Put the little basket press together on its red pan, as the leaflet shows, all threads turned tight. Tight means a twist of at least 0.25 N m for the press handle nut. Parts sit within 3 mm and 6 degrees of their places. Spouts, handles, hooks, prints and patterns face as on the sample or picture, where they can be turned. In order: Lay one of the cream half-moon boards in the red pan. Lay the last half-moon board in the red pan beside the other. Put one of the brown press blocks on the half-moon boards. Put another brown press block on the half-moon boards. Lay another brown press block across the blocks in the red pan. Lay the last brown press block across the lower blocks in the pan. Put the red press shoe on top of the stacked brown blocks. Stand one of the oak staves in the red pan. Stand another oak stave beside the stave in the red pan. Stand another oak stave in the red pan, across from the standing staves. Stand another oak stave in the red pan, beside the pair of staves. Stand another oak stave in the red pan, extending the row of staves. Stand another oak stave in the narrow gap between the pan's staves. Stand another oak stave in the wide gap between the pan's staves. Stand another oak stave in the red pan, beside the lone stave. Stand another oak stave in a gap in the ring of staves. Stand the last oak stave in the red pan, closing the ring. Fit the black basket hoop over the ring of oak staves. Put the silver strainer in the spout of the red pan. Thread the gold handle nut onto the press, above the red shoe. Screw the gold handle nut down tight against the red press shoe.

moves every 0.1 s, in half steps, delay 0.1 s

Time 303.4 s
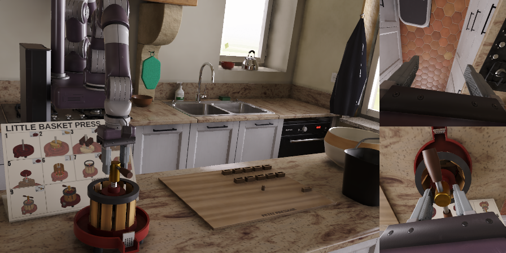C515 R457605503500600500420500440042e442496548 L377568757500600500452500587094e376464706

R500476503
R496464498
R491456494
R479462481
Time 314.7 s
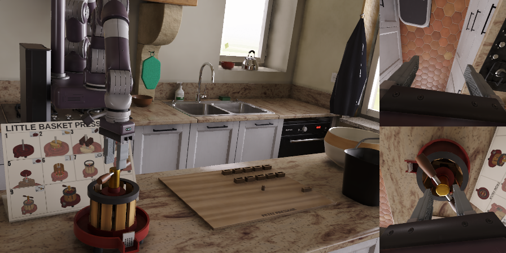C515 R457601504500600500424500565043e441494550 L377568757500600500451500587094e376464706

R500544503500496500500
R501540502
R501524502
hold
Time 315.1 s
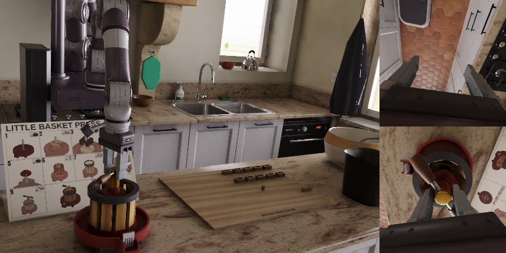C515 R457609504500600501423500564043e442499547 L377568757500600500451500587094e376464706

hold
R500496503498500501460
R500498503498500501460
R501498502500498500460
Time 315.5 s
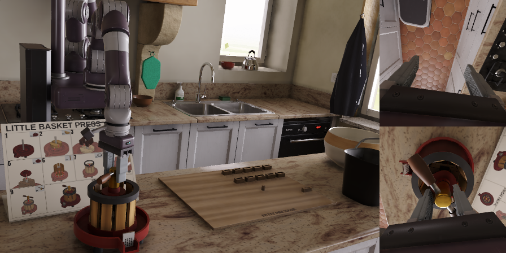C515 R457610504500600500423500564043e443500547 L377568757500600500451500587094e376464706

R501498502500498500490
R501498502500500500490
R501498502500500500490
hold
hold
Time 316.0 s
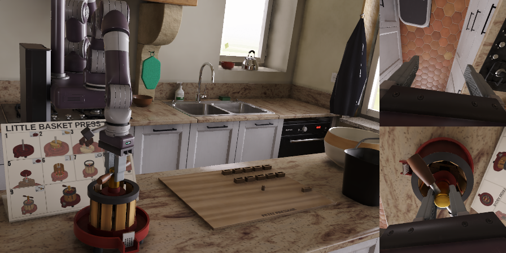C515 R457610504500600500422500563029e443500547 L377568757500600500451500587094e376464706

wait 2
R501500502500524500500
R501502502500546500500
R501502502500560500500
R501504502500564500500
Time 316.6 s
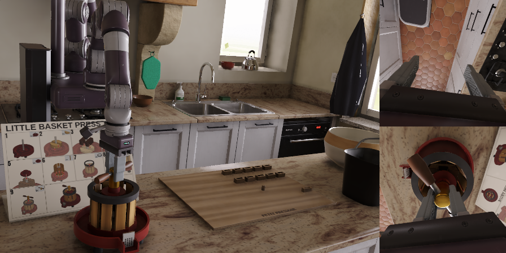C515 R457610504500600500433500574029e443500547 L377568757500600500451500587094e376464706

R501506502500554500500
R501506502500540500500
R501506502500532500500
R501506502500532500500
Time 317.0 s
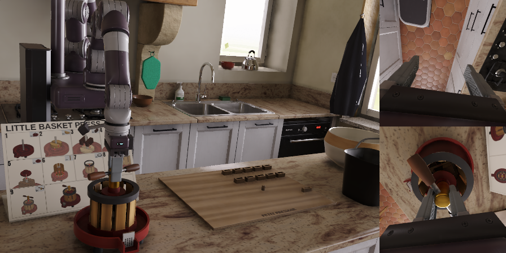C515 R457610504500600500464500593029e443500546 L377568757500600500451500587094e376464706

R501506502500534500500
R501506502500534500500
R501506502501528502500
R501506502501520502500
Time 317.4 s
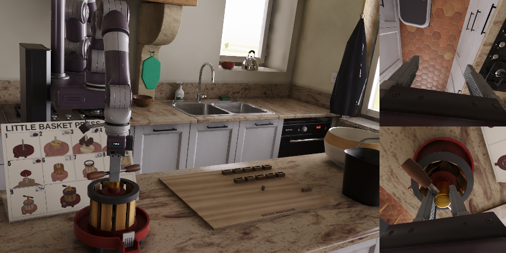C515 R457610504500600500484500599029e443500547 L377568757500600500451500587094e376464706

R501506502501516502500
R501506502501516502500
R501506502501516502500
R503500500500500500500
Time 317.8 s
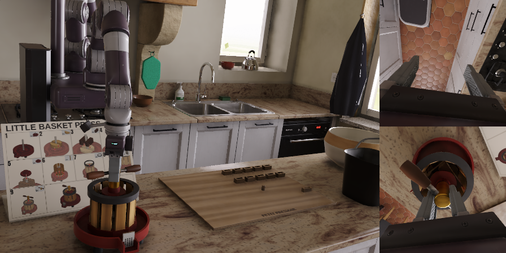C515 R457610504500600499492501600029e443500547 L377568757500600500451500587094e376464706

hold
hold
hold
hold
R503498500500504500500
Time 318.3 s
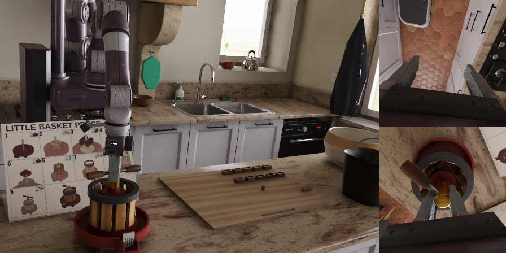C515 R457610504500600499492501600029e443500547 L377568757500600500452500587094e376464706

R503498500500508500500
R503500500500510500500
R503500500500512500500
R503500500500512500500
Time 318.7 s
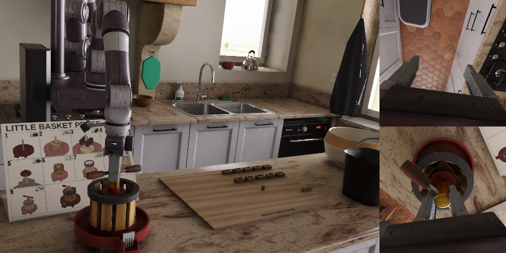C515 R457610504500600499494501600029e443500547 L377568757500600500451500587094e376464706

R503500500500514500500
hold
R503500500500512500500
hold
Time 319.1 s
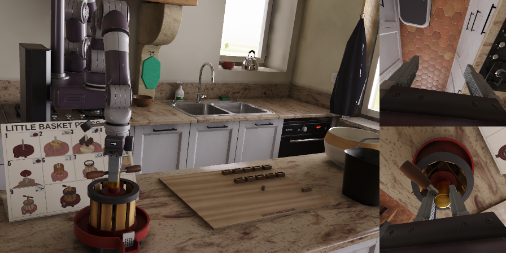C515 R457610504500600499497501600029e443500547 L377568757500600500451500587094e376464706

hold
R503500500500512500500
hold
hold
R503498500500504500500
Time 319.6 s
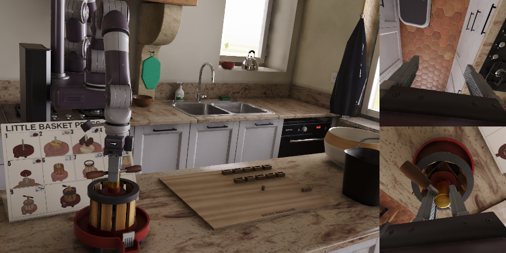C515 R457610504500600499498501600029e443500547 L377568757500600500451500587094e376464706

R503498500500500500517
hold
hold
hold
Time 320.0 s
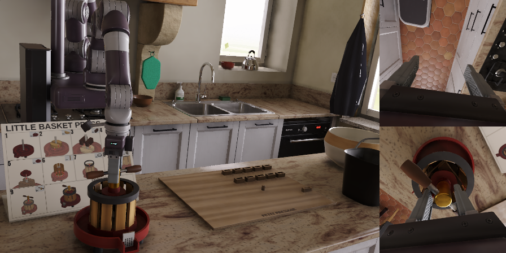C515 R457610503500600499498501600046e443500547 L377568757500600500451500587094e376464706

R500494503
R500478503
R499458506
R503442515500496500500
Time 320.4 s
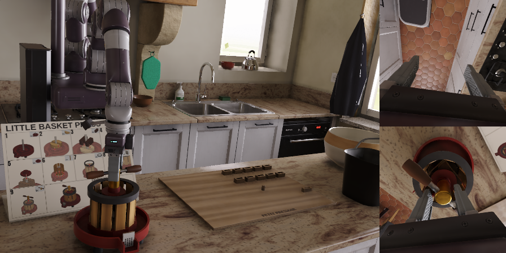C515 R457608503500600499498501600046e443499547 L377567757500600500451500587094e376464706

R510434530500492500500
R521448562500486500500
R529470590500480500540
R534488604501476502540
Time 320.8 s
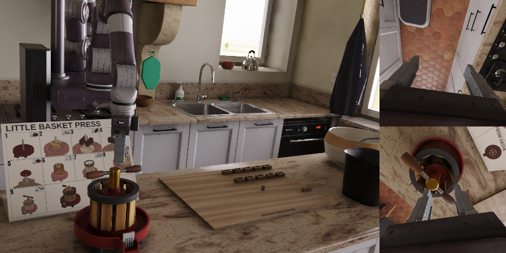C515 R460597512500600499491501600049e442489555 L377567757500600500451500587094e376464706

R537494607503476500530
R537500607503476500500
R536502605503476500500
R536502605502476499500
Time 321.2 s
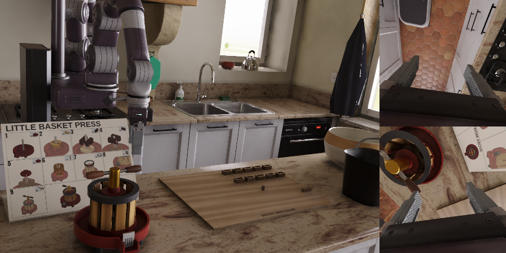C515 R468596533500600499474501597094e446482567 L377568757500600500451500587094e376464706

R532502601502476499500
R525502581503480500500
R519500556503486500500
R510500530
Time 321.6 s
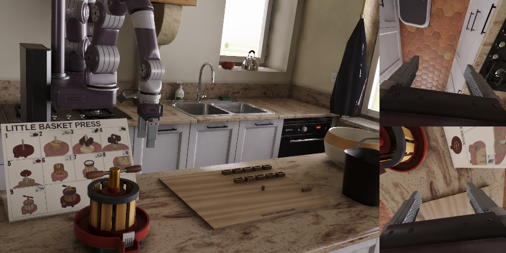C515 R474596551499600499460500592094e450478577 L377568757500600500452500587094e376464706

hold
hold
hold
hold
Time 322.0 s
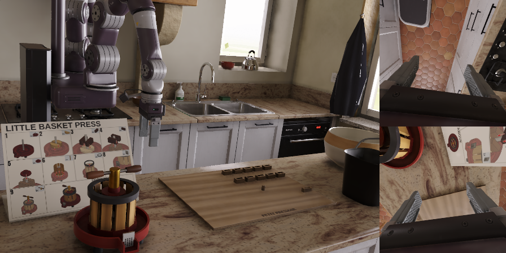C515 R475596554500600500458500591094e451478578 L377568757500600500451500587094e376464706

hold
hold
hold
hold
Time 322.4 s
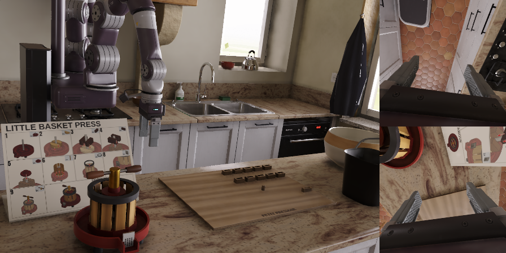C515 R475596554500600500458500591094e451478578 L377568757500600500451500587094e376464706

hold
hold
hold
hold
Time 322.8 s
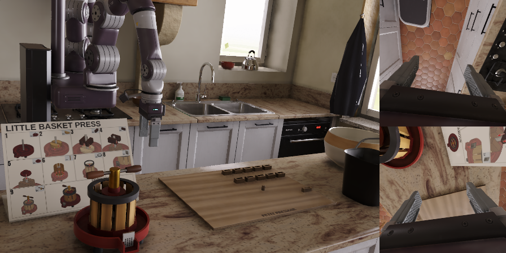C515 R475596554500600500458500591094e451478578 L377568757500600500451500587094e376464706

done
